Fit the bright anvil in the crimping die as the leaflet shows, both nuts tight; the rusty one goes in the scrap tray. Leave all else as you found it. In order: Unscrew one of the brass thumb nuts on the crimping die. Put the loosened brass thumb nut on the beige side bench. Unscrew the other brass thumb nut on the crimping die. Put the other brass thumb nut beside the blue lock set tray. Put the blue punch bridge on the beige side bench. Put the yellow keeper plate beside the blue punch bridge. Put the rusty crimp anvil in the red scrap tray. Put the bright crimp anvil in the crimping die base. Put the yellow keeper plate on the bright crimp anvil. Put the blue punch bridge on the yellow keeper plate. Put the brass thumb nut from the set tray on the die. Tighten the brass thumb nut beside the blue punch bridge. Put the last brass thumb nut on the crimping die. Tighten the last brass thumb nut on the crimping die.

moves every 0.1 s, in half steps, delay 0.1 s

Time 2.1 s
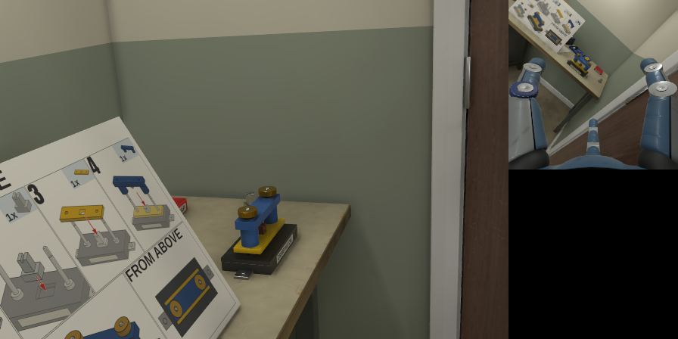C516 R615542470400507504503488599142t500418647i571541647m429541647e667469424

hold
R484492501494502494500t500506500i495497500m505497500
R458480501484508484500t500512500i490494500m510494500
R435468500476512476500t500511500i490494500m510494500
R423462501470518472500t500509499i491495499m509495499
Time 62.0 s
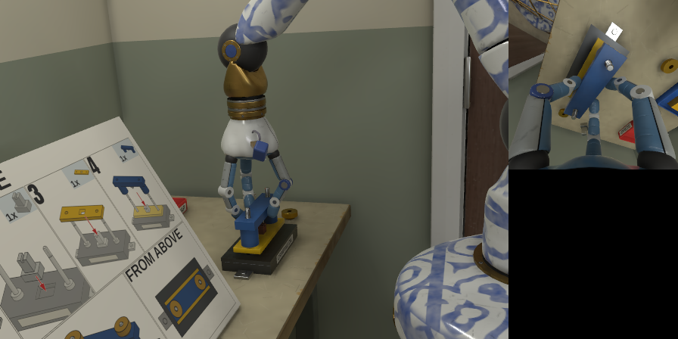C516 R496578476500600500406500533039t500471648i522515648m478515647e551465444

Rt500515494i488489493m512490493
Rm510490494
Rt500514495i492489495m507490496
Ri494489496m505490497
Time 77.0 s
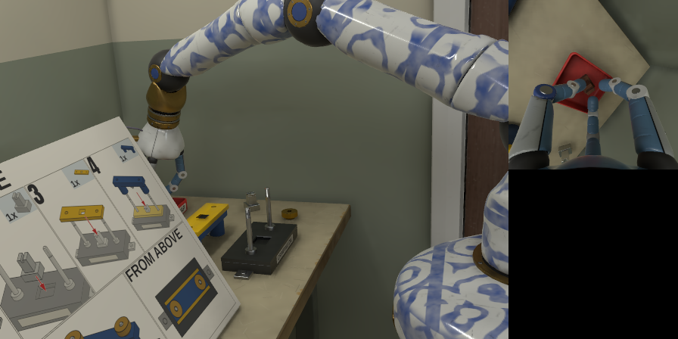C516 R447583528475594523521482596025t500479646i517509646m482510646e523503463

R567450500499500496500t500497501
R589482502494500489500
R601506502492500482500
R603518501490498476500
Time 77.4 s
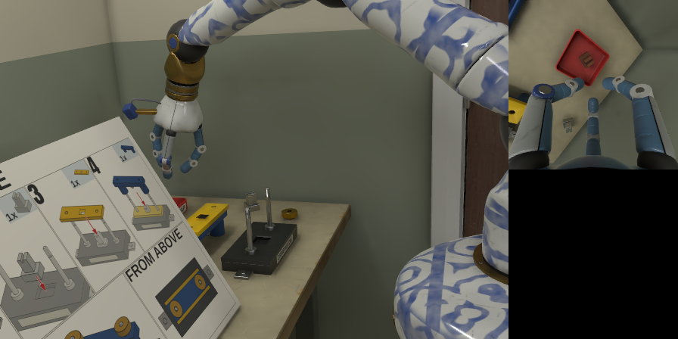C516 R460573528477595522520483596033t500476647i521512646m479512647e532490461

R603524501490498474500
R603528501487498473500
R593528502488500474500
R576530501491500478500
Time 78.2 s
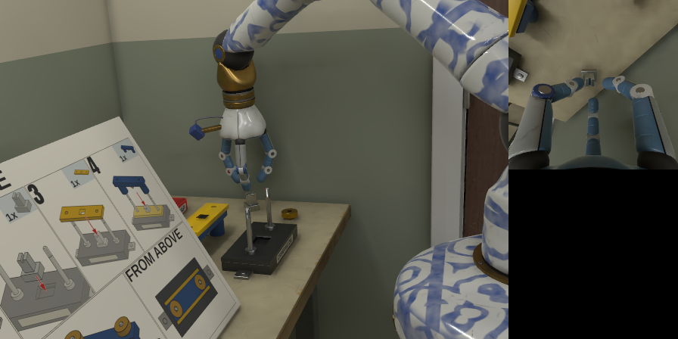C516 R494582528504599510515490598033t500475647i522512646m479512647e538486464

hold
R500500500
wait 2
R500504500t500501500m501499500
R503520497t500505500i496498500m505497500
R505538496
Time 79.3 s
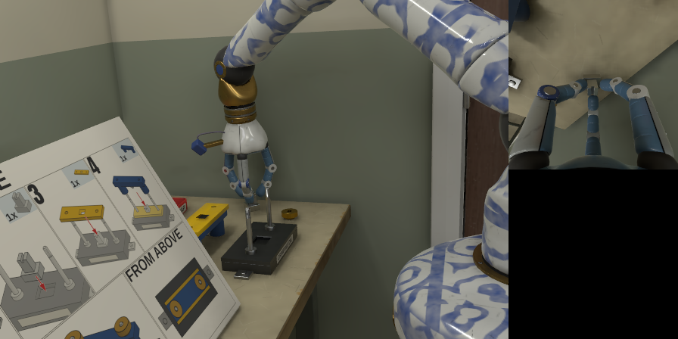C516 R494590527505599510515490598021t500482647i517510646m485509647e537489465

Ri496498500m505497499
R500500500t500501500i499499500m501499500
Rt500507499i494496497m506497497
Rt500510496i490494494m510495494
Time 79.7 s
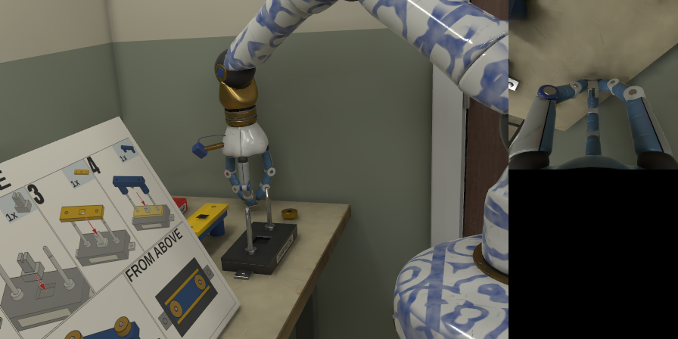C516 R494590527505599510515490598016t500482646i515509647m488506647e536489465

Rt500510495i489493493m512494492
Ri489493493m511493493
R499494498t500509496
R500466487500498500500i489493494e514478491
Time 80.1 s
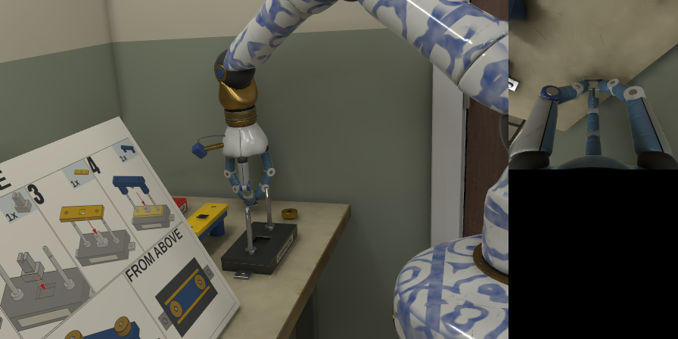C516 R494590527505599510515490598012t500485646i513508646m490506645e536489465

R502436474500492500500t500510496m511494494
R506430458497462499500t500511495i488492493m512493493
R505442450493430498500t500512494i486491492m513493492
R504452446491410499500t500513494m514492492
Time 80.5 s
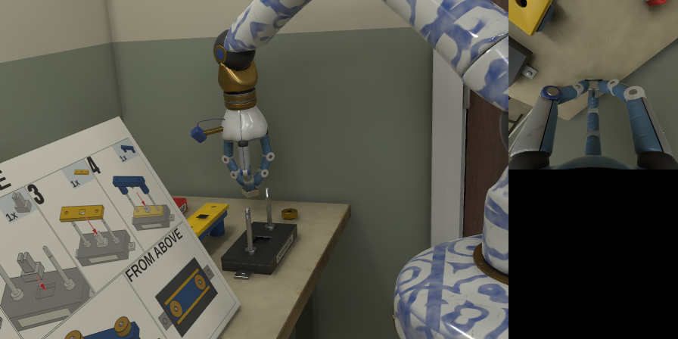C516 R495580522504599510503490599012t500485646i513509646m490506645e541482461

R506458446493402498500
R506462446494400500500
R504464446494398500500
R505468444494400502500
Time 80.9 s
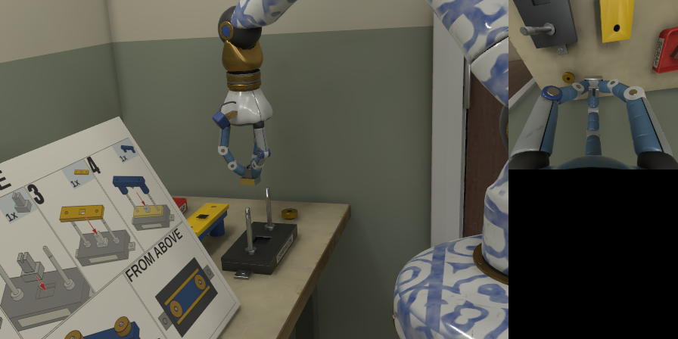C516 R495571511499600506439495579011t500485646i513509646m491506645e550473457

R505472442494400502500
R505474442497400503500e541478489
R505476442497400505500
R507480441498400507500
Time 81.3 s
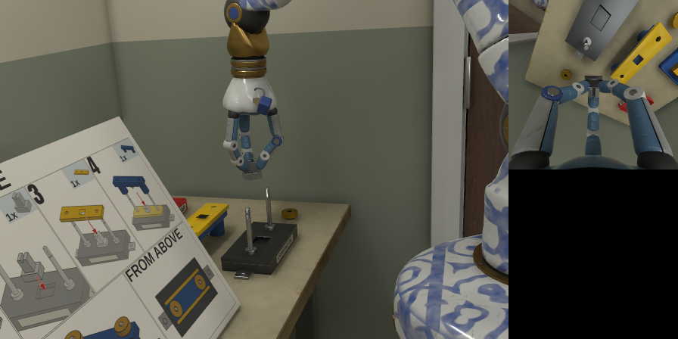C516 R496565499495600502402495517011t500486646i513509646m491506645e558467454

R506484437500404506500
R504498434502412506500
R506516431502426506500
R505552444499456504500
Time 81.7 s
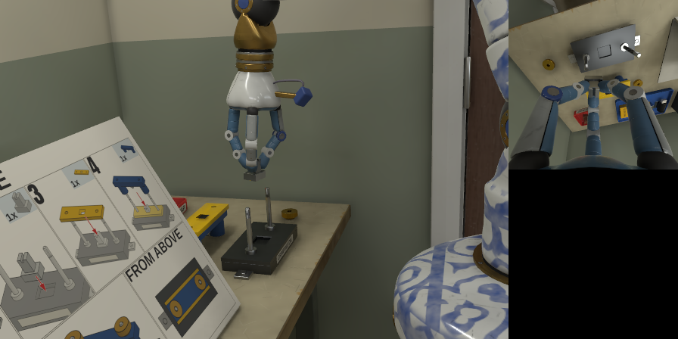C516 R497562485491600498414491450011t500486646i513509646m491506645e565463450

R504584459
R501590477
R501574491t500513493m513493492
R501542497500500500500
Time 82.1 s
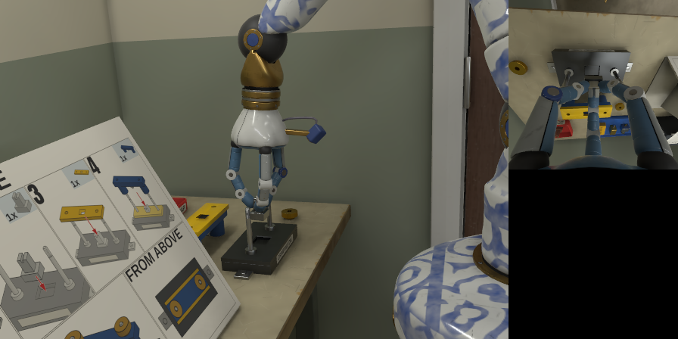C516 R497577476490599495426490434011t500486646i513509646m491506645e563465453

hold
hold
hold
hold
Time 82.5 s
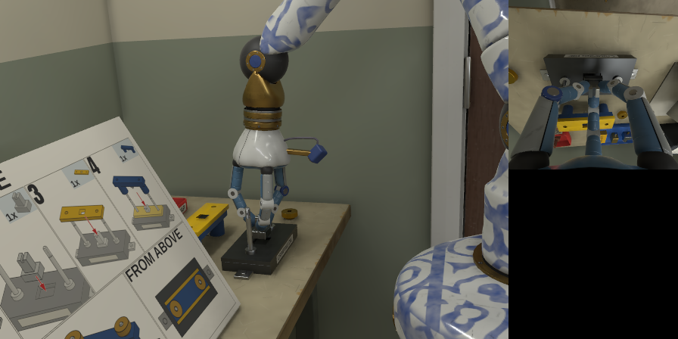C516 R498583475490599495426489434011t500486646i513509646m491506645e561467455

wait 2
R501504502
R501508502501498502500
R501510502
R500508500
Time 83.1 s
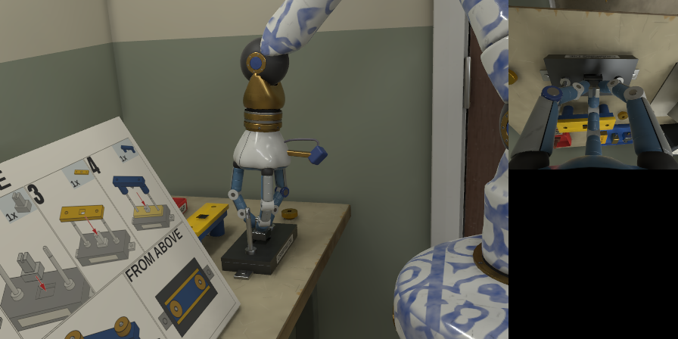C516 R498584476490599495426489434011t500486646i513509646m491506645e560467456

R500506500
R500506500
R500506500m513494493
R500506500
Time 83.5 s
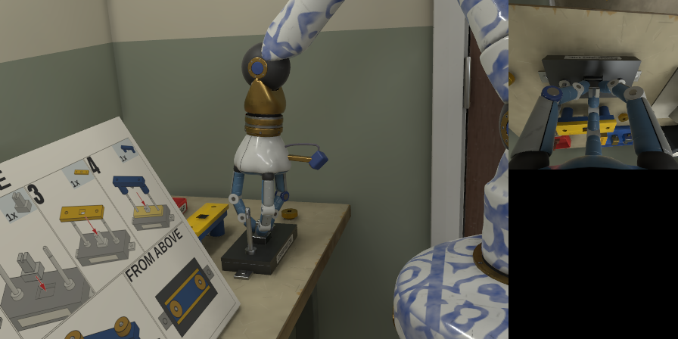C516 R498586476489599496426489433011t500486646i513509646m491506645e560468456

hold
hold
hold
Rt500507497i493495497m507497497
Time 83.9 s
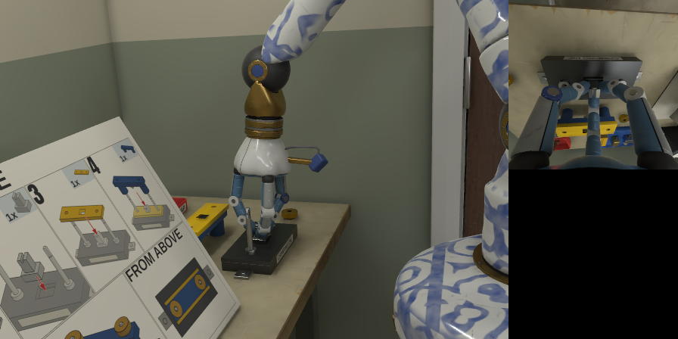C516 R497586476489599496426489433011t500486646i513510646m491506646e560468457

R500500500500498500500t500499500i499500500m501500500
Ri501500500m499500500
R500496500500498500500t500498500m499500500
R502474499500498500500t500498500i502500499m499501499
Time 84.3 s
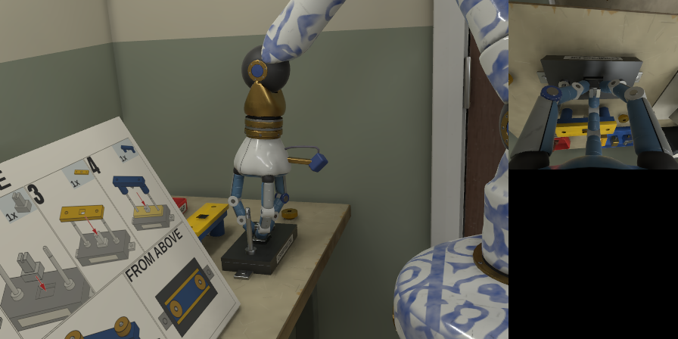C516 R497586476489599496427489433014t500485646i514511647m490507647e560468457

R500448500t500498499i502501499m498501499e526482481
R500428500t500493500i507503500m491505500
R495424504t500497501i503501501m494503501
R474442512499506498500t500493501i507502501m491504501
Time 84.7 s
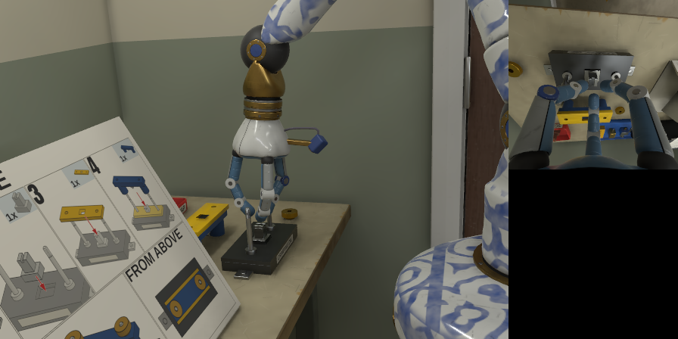C516 R497577476489599496427489432021t500481646i517512646m487509646e564465453

R454464521499514498500t500490500i509504500m489505500
R452486521497524497500t500485500i514507500m486508500
R465498515496532495500t500483500i515509500m484509500
R473504513498536494500i510506500
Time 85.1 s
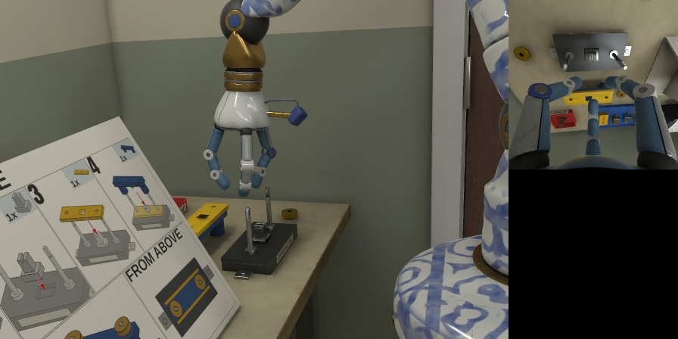C516 R490568479490599496421490440045t500469646i527516647m474515646e561466453

R473506513501536496500i505503500
R473508513499536496500
R474508512499536496500t500499500
R474510512501536496500
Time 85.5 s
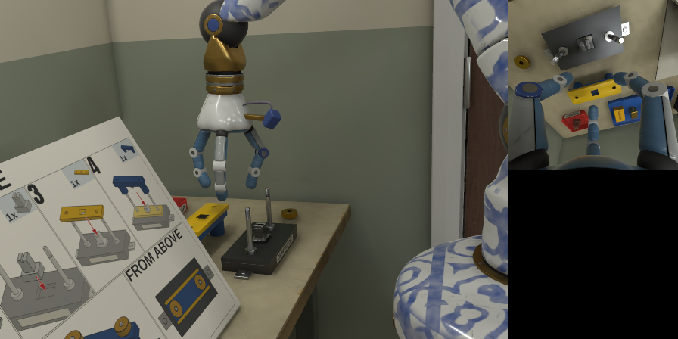C516 R484569482493600497407493463069t500458647i537522647m463521647e554469454

R474510512501536496500
R473510513501536496500
R474510512501536497500
R474510510501536497500
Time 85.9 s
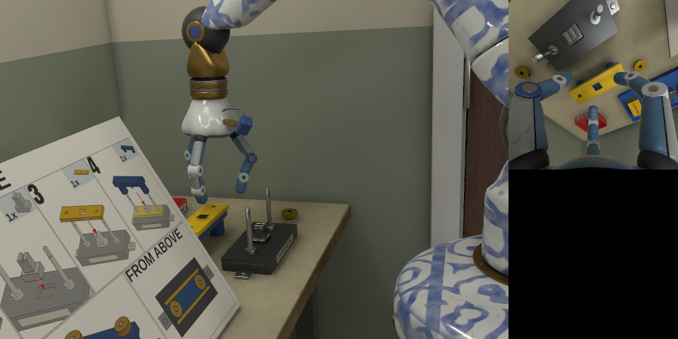C516 R479572485496600498401496489070t500457647i537522647m463521646e547473455

R474510512501536497500
R474512512501536496500
R476512512501536496500
R480512509501532497500
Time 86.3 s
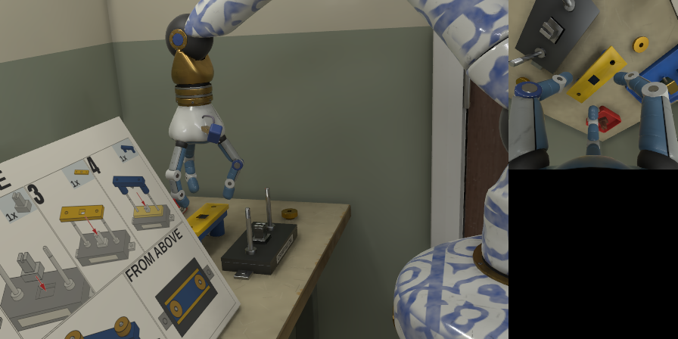C516 R474574488499600499401499516070t500457647i537522647m463521646e541477455

R485512507502524499500
R493508504502514499500
hold
R500500500
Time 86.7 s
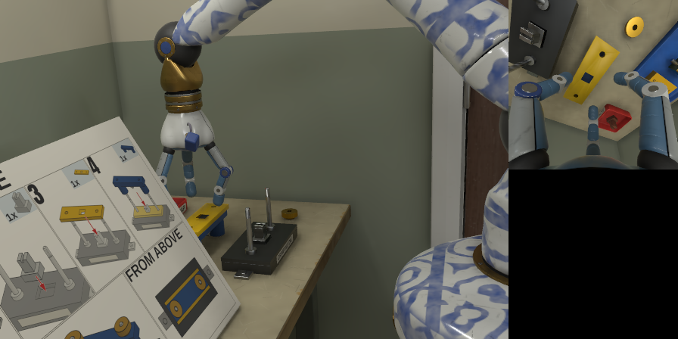C516 R471576489500600500406500534070t500457647i537522647m463521646e537480455

hold
hold
R500520500
R502538499t500503500i498498500m502499500
R502540499500498500500t500508500i493495500m507496500
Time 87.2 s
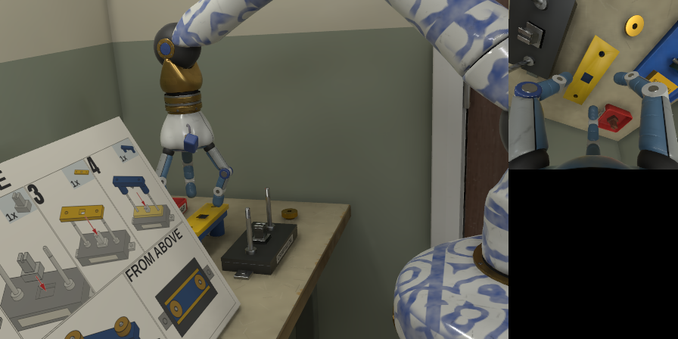C516 R470578489500600500406500534070t500457647i537522647m463521646e536480456

R500528500t500512500i490494500m510494500
R500514500t500505500i489494500m510494500
Rt500502500i496497500m501499500
R500502500500502500500t500507498i496495498m504496498
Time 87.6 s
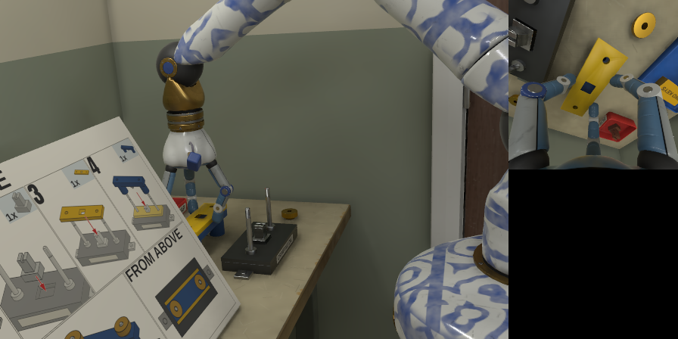C516 R471584489500600500406500533056t500462647i529519647m470518647e535483457

Rt500514496i491491495m509492496
Rt500517495i487489494m514489494
Rm512489495
R499496498t500515496i492489496m508489496
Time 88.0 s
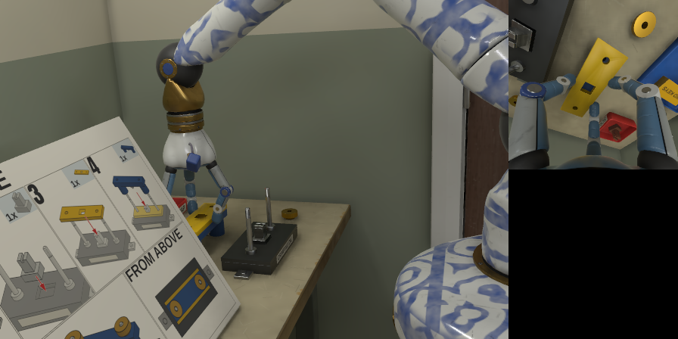C516 R471584489500600500406500534050t500463647i525518646m474518645e535483457

R503472497i496488497m504489498
R511444494i491491496m508491497
R534432483499500498500e539456484
R559436469498498494500
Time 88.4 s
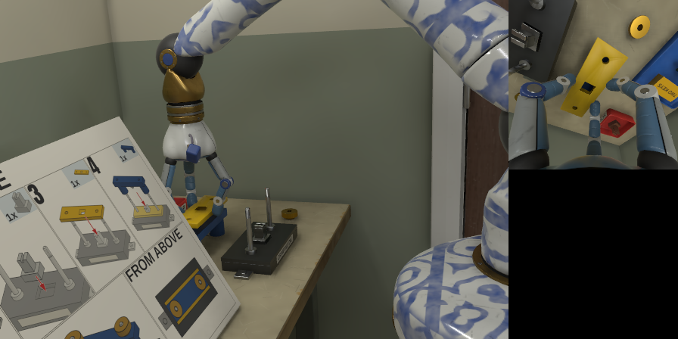C516 R471579489500600500406500534047t500463647i523517645m477517645e537480455

R578454461498498492500
R583474457496500493500
R576494461496500495500i494490496m507491496
R560506471
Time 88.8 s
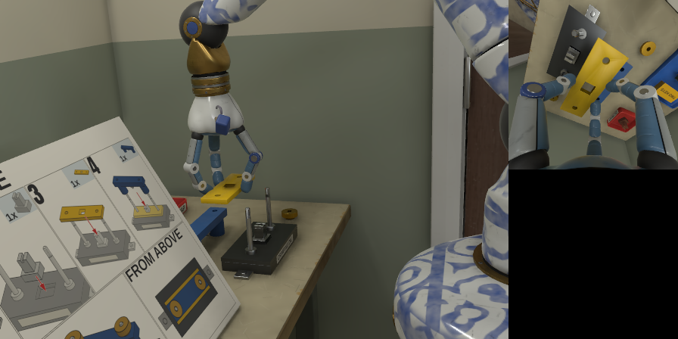C516 R486569481504600499406504533046t500463647i521518645m478517645e548468449

R534508483499500496500
hold
R502500499
R502500499
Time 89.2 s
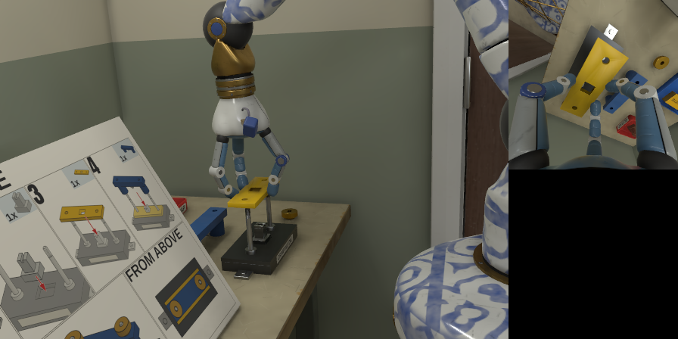C516 R494570477505600498406505533045t500463647i521517644m478517644e552464445

Ri495489497m506491497
hold
hold
Ri493491497m507491497
R502502499502502499500
